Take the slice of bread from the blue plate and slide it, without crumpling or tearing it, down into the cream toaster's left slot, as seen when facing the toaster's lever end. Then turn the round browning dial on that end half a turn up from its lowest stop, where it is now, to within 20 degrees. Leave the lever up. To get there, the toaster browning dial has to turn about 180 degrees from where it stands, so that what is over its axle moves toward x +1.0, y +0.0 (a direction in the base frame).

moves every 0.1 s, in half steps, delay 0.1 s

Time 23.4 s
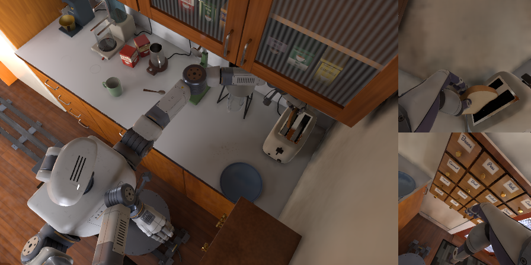C565 R465761281500600500583500444096t515488623i521606624m504606625r487607622l472604602e439689216 L611769402531595504420524555007t515465624i523442625m506442625r490459563l479460557e496731415

hold
hold
hold
hold
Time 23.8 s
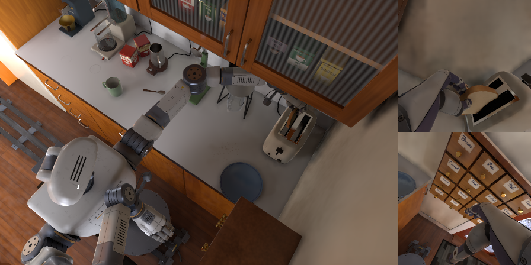C565 R465761281500600500583500444096t515488623i521606624m504606625r487607622l472604602e439689216 L611769402532595504420524555007t515465624i523442625m506442625r490459563l479460557e496731415

hold
hold
hold
hold
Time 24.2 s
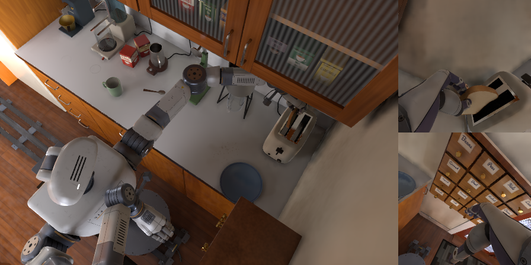C565 R465761281500600500583500444096t515488623i521606624m504606625r487607622l472604602e439689216 L611769402531595504420524555007t515465624i523442625m506442625r490459563l479460557e496731415

hold
hold
hold
L497512503
